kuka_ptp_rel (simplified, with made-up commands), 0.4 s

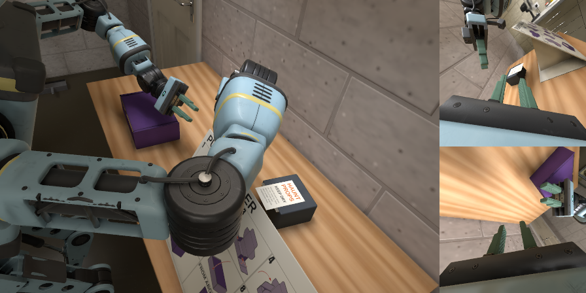R joints 115 40 -88 91 -70 53 -5, 588 -90 247, 19 65 -73, -80 54 27, 30. L joints 112 39 -119 107 71 23 -47, 502 -5 189, 27 -96 -9, -59 -9 -80, 26. Torso joints 428. Base. Camera 234 -633 677, 38 64 -67, 88 -47 6

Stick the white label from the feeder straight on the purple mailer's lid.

R: PTP_REL {A1 0.08, A2 -0.09, A3 -0.05, A4 0.09, A5 -0.11, A6 -0.03, A7 0.21}
L: PTP_REL {A1 0.04, A2 0.14, A3 -0.07, A4 0.10, A5 -0.10, A6 0.10, A7 0.05}
SET_base({forward 19.5, left -22.6, turn_left -2.06})
